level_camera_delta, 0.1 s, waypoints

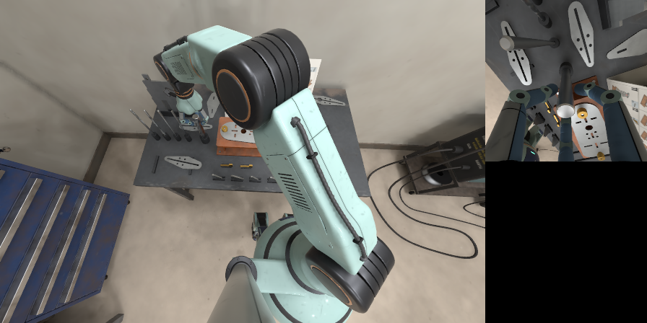R -192 567 412, 0 100 0, 82 0 58, 32, tips 0 -23 147, 21 12 147, -21 12 146. Base. Camera 1500, 0 93 37, 100 0 0

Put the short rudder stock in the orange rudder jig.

R500500500500500500495t500502500i498499500m502499500 B500500500
